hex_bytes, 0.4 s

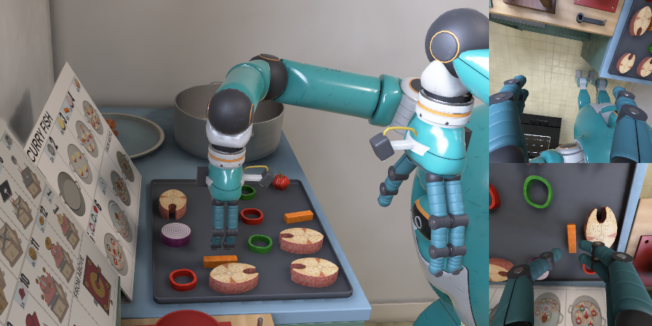R 6 583 869, -1 100 2, 17 2 -98, 24, tips 0 -21 145, 12 20 147, -12 20 146. L 244 387 625, 0 100 0, -26 0 96, 126, tips 0 75 145, 12 -74 147, -12 -74 147. Base. Camera 651, 4 45 89, 100 -8 0

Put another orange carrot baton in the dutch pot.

7FE806915800800800CF5800800800800800800800800800800800800800800800000800800800800800800800800800800800800
